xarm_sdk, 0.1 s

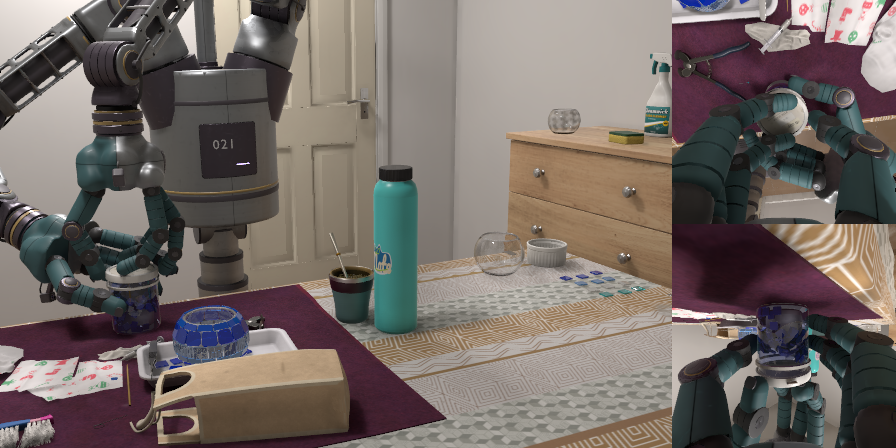R 697 -330 63, 64 65 -41, -71 71 0, 76, tips 0 -55 232, 37 49 235, 0 50 235, -37 80 235. L 700 -331 122, 0 -1 -100, -16 -99 1, 88, tips 0 55 232, 37 8 218, 0 -61 235, -37 8 218. Camera 1967 -456 473, -90 37 -23, 39 92 -2
right.set_servo_cartesian([697.4, -330.2, 63.1, 179.4, 65.5, -135.4])
right.set_gripper_position(322)
right.move_thumb(0.0, -55.0, 231.7)
right.move_index(36.8, 49.2, 234.5)
right.move_middle(0.0, 49.7, 234.8)
right.move_ring(-36.8, 80.3, 234.9)
left.set_servo_cartesian([700.0, -331.4, 122.0, 179.4, -0.2, -9.0])
left.set_gripper_position(372)
left.move_thumb(0.0, 55.4, 232.0)
left.move_index(36.8, 7.5, 218.3)
left.move_middle(0.0, -61.2, 235.3)
left.move_ring(-36.8, 8.0, 217.6)

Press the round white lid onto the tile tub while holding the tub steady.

right.set_servo_cartesian([697.8, -329.9, 63.0, 180.1, 65.5, -134.9])
right.set_gripper_position(260)
right.move_thumb(0.0, -44.2, 230.1)
right.move_index(36.9, 40.2, 233.0)
right.move_middle(0.0, 40.1, 233.3)
right.move_ring(-36.9, 80.0, 235.2)
left.set_servo_cartesian([700.1, -329.7, 112.3, 179.7, -0.3, -8.9])
left.set_gripper_position(310)
left.move_thumb(0.0, 53.8, 232.2)
left.move_index(36.9, 6.5, 219.6)
left.move_middle(0.0, -58.7, 235.2)
left.move_ring(-36.9, 6.5, 219.6)
